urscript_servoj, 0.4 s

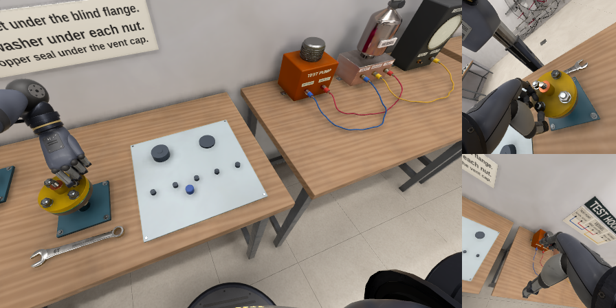R joints 131 60 -86 102 -86 97 -138, 479 -292 509, 0 0 -100, 100 0 0, 96, tips 15 -12 123, 21 106 124, 4 106 125, -13 107 122, -28 104 102. L joints 82 47 -95 65 114 -106 -138, 499 348 108, 0 0 -100, 93 38 0, 14, tips 18 -26 107, 17 -67 108, 6 -44 72, -10 -41 63, -22 -40 57. Torso joints 750. Camera 124 -13 608, 60 -10 -79, -17 -99 0
servoj([2.2897, 1.0425, -1.4949, 1.7781, -1.5054, 1.6994, -2.4000]) # right
rq_move(0) # right
set_thumb([0.015, -0.012, 0.123]) # right
set_index([0.021, 0.106, 0.124]) # right
set_middle([0.004, 0.106, 0.125]) # right
set_ring([-0.013, 0.107, 0.122]) # right
set_little([-0.028, 0.104, 0.102]) # right
servoj([1.4288, 0.8192, -1.6577, 1.1394, 1.9863, -1.8471, -2.4137]) # left
rq_move(218) # left
set_thumb([0.018, -0.026, 0.107]) # left
set_index([0.017, -0.067, 0.108]) # left
set_middle([0.006, -0.044, 0.072]) # left
set_ring([-0.010, -0.041, 0.063]) # left
set_little([-0.022, -0.040, 0.057]) # left
set_torso([0.750])

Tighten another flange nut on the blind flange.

servoj([2.2911, 1.0410, -1.4943, 1.7759, -1.5046, 1.7010, -2.4006]) # right
servoj([1.4533, 0.8312, -1.6632, 1.1505, 2.0108, -1.8523, -2.3800]) # left
rq_move(219) # left
set_middle([0.006, -0.044, 0.074]) # left
set_ring([-0.010, -0.041, 0.065]) # left
set_little([-0.022, -0.040, 0.058]) # left
set_torso([0.749])
